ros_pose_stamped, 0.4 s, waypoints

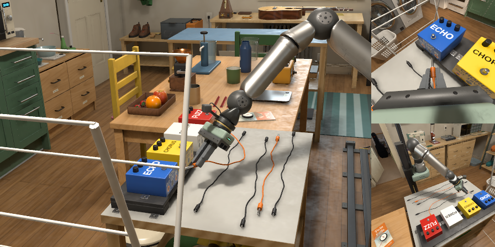R 267 -622 93, 53 -46 -71, -66 -75 0, 12. Base. Camera 1487 -242 712, -88 -30 -36, -31 95 -4
pose: {position: {x: 0.2670, y: -0.6222, z: 0.0929}, orientation: {x: 0.865, y: -0.328, z: 0.356, w: 0.133}}
gripper: {position: 0.0122}
base: {forward: 0.0000, left: 0.0000, turn_left: 0.000}

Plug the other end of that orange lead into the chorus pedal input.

pose: {position: {x: 0.1983, y: -0.6021, z: 0.0948}, orientation: {x: 0.776, y: -0.505, z: 0.318, w: 0.203}}
gripper: {position: 0.0000}
